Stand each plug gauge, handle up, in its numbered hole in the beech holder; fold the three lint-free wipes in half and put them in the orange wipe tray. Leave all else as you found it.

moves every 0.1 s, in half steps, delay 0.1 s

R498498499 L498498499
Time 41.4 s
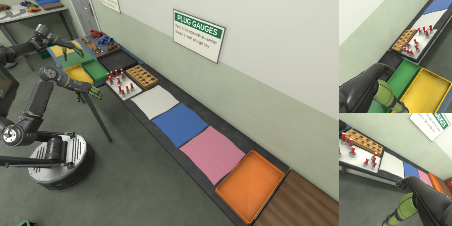C549 R386653413500600500595500531096t515488623i521606624m504606625r487607622l472604602e336643344 L323653519499600500405499468096t515512623i521394624m504394625r487393622l472396602e246642551

B502498501
B505494504
B511487507
B517481511
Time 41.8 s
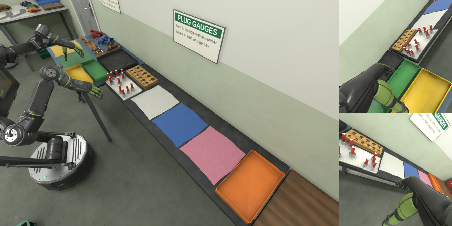C549 R387652414500600500595500532096t515488623i521606624m504606625r487607622l472604602e338643343 L323653520499600500405499468096t515512623i521394624m504394625r487393622l472396602e246642550

B522475514
B527469517
B531464520
B535461523
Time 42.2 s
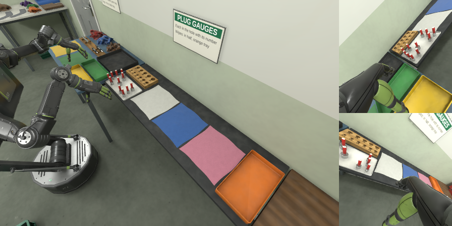C549 R402653412500600500593500537096t515488623i521606624m504606625r487607622l472604602e353643340 L333653515499600500407499463096t515512623i521394624m504394625r487393622l472396602e253642543

B539457524
B542454526
B543452528
B545450529
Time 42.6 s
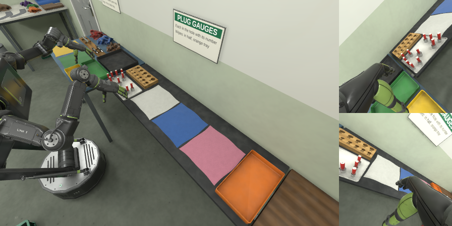C549 R425653412500600500590500544096t515488623i521606624m504606625r487607622l472604602e381643337 L348653510499600500410499456096t515512623i521394624m504394625r487393622l472396602e266642532

B546449529
B546449529
B546449529
B545451528
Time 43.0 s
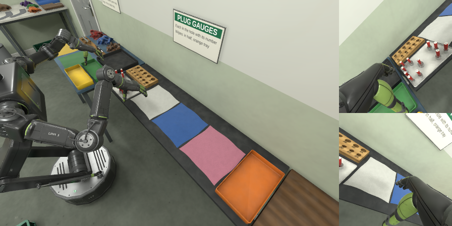C549 R452653415500600500586500552096t515488623i521606624m504606625r487607622l472604602e415643336 L367653504499600500414499448096t515512623i521394624m504394625r487393622l472396602e282642519

B542453527
B539456525
B536459523
B533464521
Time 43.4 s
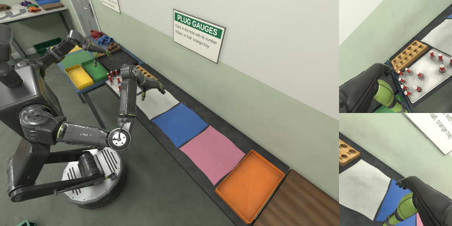C549 R476653419500600500581500559096t515488623i521606624m504606625r487607622l472604602e446643338 L384653501499600500419499441096t515512623i521394624m504394625r487393622l472396602e299642509

B528468519
B523474515
B518479512
B513485508
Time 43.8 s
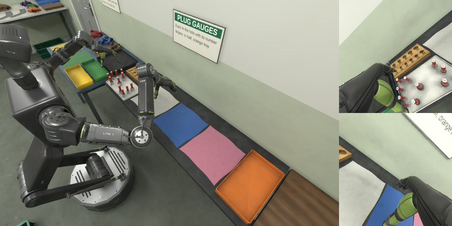C549 R491653422500600500578500563096t515488623i521606624m504606625r487607622l472604602e467643340 L395653500499600500422499437096t515512623i521394624m504394625r487393622l472396602e310642503

B508491505
R496496499 L496498499
hold
hold
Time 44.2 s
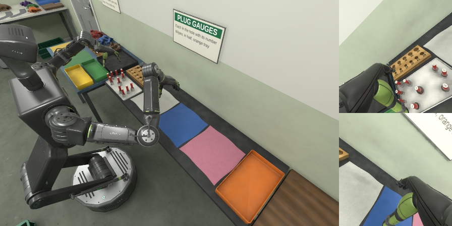C549 R495653424500600500577500564096t515488623i521606624m504606625r487607622l472604602e474643341 L398653500499600500423499436096t515512623i521394624m504394625r487393622l472396602e314642501

hold
hold
hold
hold
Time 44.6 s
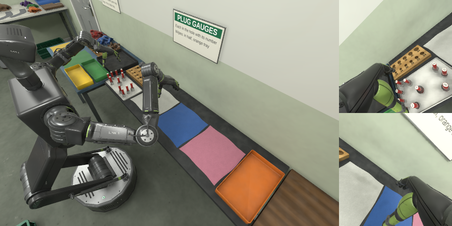C549 R494653424500600500577500564096t515488623i521606624m504606625r487607622l472604602e474643341 L397653500499600500423499436096t515512623i521394624m504394625r487393622l472396602e314642501

hold
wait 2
Li501500500r500513502l500503502
Li502500500m501500500r501546492l502524507
Lm502500500r502561468l506556494
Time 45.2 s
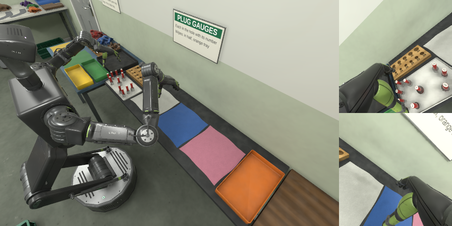C549 R494653424500600500577500564096t515488623i521606624m504606625r487607622l472604602e474643341 L397653500499600500423499436096t515512623i521394624m504394625r487396622l472396603e314642501

Li502500500r502550450l507561465
Lr501521456l504539454
Lr501505475l502510464
Ll500500488
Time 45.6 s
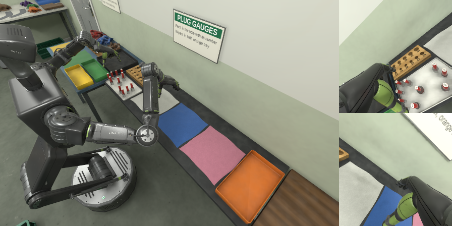C549 R494653424500600500577500564096t515488623i521606624m504606625r487607622l472604602e474643341 L397653500499600500423499436096t515512623i524395624m506394625r490460577l479462575e314642501

Lt500498501i500503501m500502500r501500496l501499494
Lt500488501i500515501m500512500
L501500498500502500500
L501504496500504500500t500487501i500511500m500512500
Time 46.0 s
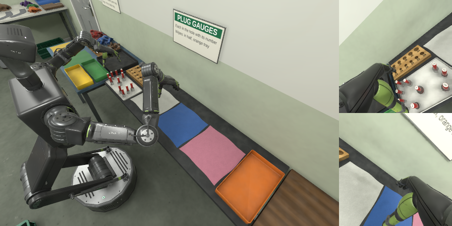C549 R494653424500600500577500564096t515488623i521606624m504606625r487607622l472604602e474643341 L397653500499600500423499436095t515509624i524400626m506397625r490460567l479461560e314642501

L502508494500506500500t500488500i500510500m500512500
L502508492500508500500t500487500i500511500m500512500
L502510492500510500500t500489500i500511500m500512500
L504512493500512500500t500489500i500511500m500512500
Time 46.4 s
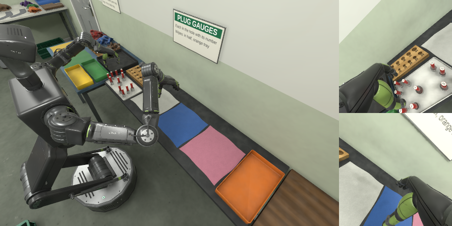C549 R494653424500600500577500564096t515488623i521606624m504606625r487607622l472604602e474643341 L398655499499600500420499440062t515492625i524416626m506414625r490459567l479461559e313642501

L504514491500512500500t500490500i500505500m500511500
L504516491500512500500t500492500i500506500m501505500
L504516491501514498500t500498500m501504500
L504514491501514498500i500502500m500501500
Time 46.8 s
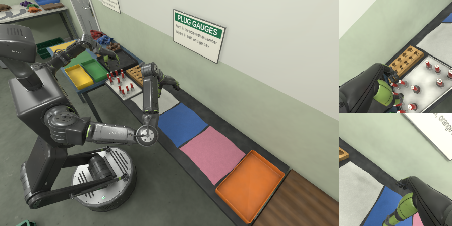C549 R494653424500600500577500564096t515488623i521606624m504606625r487607622l472604602e474643341 L399658498499600500415499447039t515480625i524426626m506427625r490459567l479461559e312644500

L504514491500512500500t500491498i499506499m500507499r500500498l500500499
L504514491500512500500t500497499i500502499m500501499r500500499l500500501
L504516491500514500500t500499500i500500499m500499500l500500501
L504516493500514500500i500497501m500497501r500500501l500500501
